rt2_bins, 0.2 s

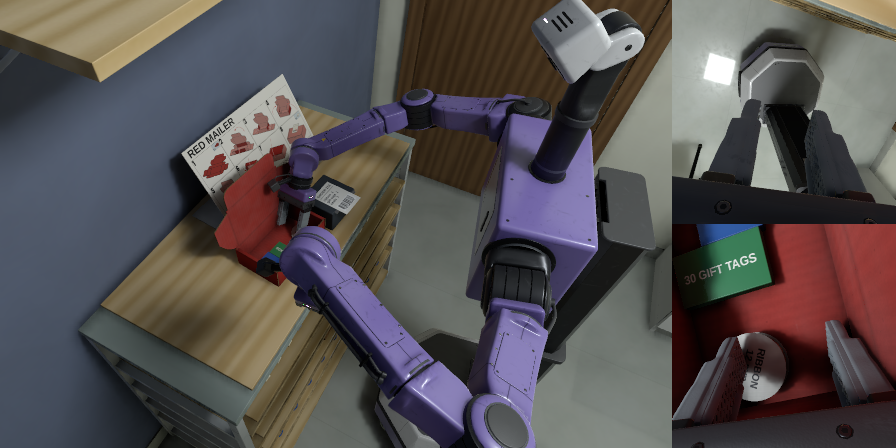R 604 -34 901, 6 46 -89, 93 -35 -12, 62. L 396 301 1153, -1 -26 -97, -7 -96 26, 36. Base. Camera 251 736 1927, 17 -61 -77, -95 -30 2

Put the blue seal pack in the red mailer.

0 125 140 146 130 123 131 85 128 128 128 128 128 128 157 128 128 129
